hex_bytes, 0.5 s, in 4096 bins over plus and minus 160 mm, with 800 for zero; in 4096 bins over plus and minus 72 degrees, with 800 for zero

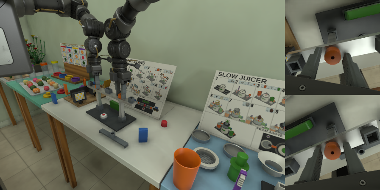R -96 285 639, 0 100 0, 63 0 -78, 39. L -242 285 759, 0 100 0, 41 0 -91, 39. Base. Camera 448, 1 41 91, 100 -2 0

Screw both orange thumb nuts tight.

7FE7FE800800800174A648067FF7FF7FD7FF174A57800800800
